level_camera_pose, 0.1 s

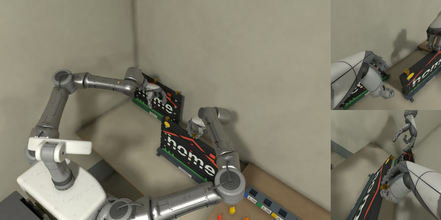R 194 941 831, 1 100 -2, -69 2 72, 12, tips 16 36 133, 25 63 134, 6 65 134, -11 46 60. L -7 890 1011, 15 97 -21, -81 0 -59, 68, tips 12 -9 134, 26 -93 136, 7 -93 136, -11 -44 71. Base. Camera 1270, 3 68 74, 100 -4 0
R548735458501600498431502572012t500500500i500500500m500500500r500500500 L498723503515597479419500441068t500500500i500500500m500500500r500500500 B500500500

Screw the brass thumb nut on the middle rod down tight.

R548735458500600499469501595000t502527490i498488496m500488495r500499500 L498723503515597479419500441069t499500500
